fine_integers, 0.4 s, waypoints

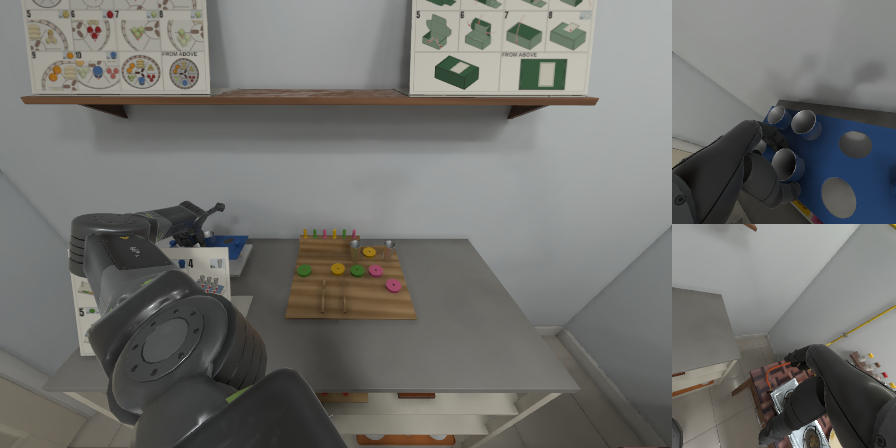R 349 -233 588, 0 0 -100, 100 0 0, 96, tips 15 -12 123, 21 106 124, 4 106 125, -13 107 122, -28 104 102. L 55 893 94, 0 0 -100, 26 -96 0, 49, tips 14 -15 124, 24 -78 126, 6 -79 125, -10 -42 61, -22 -40 55. Base. Head 50 35. Camera 45 70 664, 52 63 -58, 77 -64 0
34932,-23339,58782,-22176,-22198,-23,9600,1496,-1205,12306,2111,10566,12424,395,10633,12532,-1254,10669,12163,-2814,10436,10223,5508,89322,9396,-31133,-4160,-46,4906,1448,-1461,12427,2378,-7827,12560,630,-7906,12548,-998,-4162,6116,-2154,-3994,5487,0,0,0,8797,6194

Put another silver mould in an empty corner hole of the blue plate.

34916,-23315,58788,-22209,-22200,19,9600,1492,-1200,12307,2113,10562,12425,393,10631,12533,-1256,10666,12164,-2815,10434,10224,5887,89091,15195,-31152,-3955,-6,4912,1458,-1426,12427,2376,-7832,12562,626,-7917,12544,-997,-3962,6516,-2144,-3896,5962,9,-22,-2,8789,6187
